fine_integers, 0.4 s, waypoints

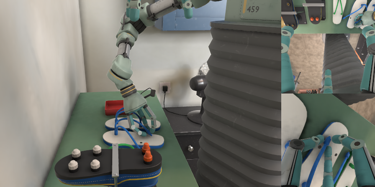R 305 -269 817, -20 46 -87, 60 76 25, 20, tips 0 -18 147, 15 9 147, -15 9 146. L 446 -80 1241, 0 0 -100, 0 -100 0, 142, tips 0 82 147, 71 -41 147, -71 -41 147. Base. Camera 774 336 1257, -55 -76 -36, -81 59 0
30491,-26927,81679,-8291,-26135,-5463,2003,0,-1829,14696,1545,906,14667,-1549,885,14635,44589,-8045,124146,-31399,-8,33,14210,0,8201,14657,7111,-4102,14653,-7108,-4106,14653,0,0,0

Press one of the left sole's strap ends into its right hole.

30292,-26993,81713,-8445,-25956,-5618,0,0,-1013,14703,781,437,14687,-1061,632,14642,44596,-8068,124145,-31401,-5,33,14210,0,8202,14656,7111,-4102,14653,-7108,-4106,14653,0,-19,-2
